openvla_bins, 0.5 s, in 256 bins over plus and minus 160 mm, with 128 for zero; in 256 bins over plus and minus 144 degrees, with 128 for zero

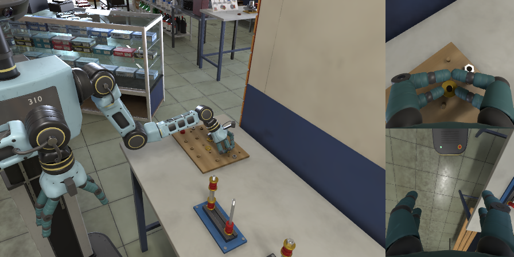R -269 182 619, -4 82 57, 74 -36 57, 112, tips 19 -66 131, 19 66 131, -19 66 131, -19 -66 131. L 177 96 1243, 59 73 35, -20 55 -81, 0, tips 19 9 105, 19 -6 103, -19 -17 109, -19 17 109. Base. Camera 802, 3 -82 -57

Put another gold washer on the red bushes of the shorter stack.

128 128 128 128 128 128 255 128 128 128 128 128 128 128 128 128 128 128 128 153 127 60 128 126 127 0 128 128 128 128 128 128 128 128 128 128 128 128 128 128 128
